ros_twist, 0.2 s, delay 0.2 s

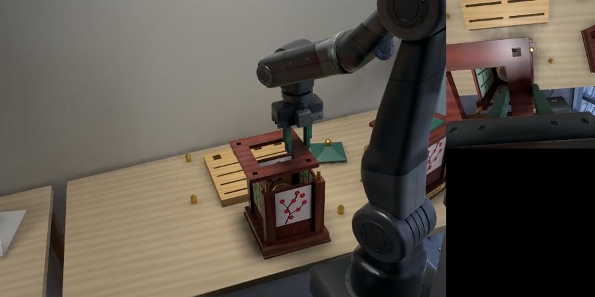R 367 56 261, 0 0 -100, -5 -100 0, 37. Camera -479 452 899, 80 -20 -56, -31 -95 -10

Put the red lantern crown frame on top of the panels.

twist: {linear: {x: 0.001, y: -0.013, z: -0.017}, angular: {x: 0.00, y: 0.00, z: 0.00}}
gripper: {position: 0.027}
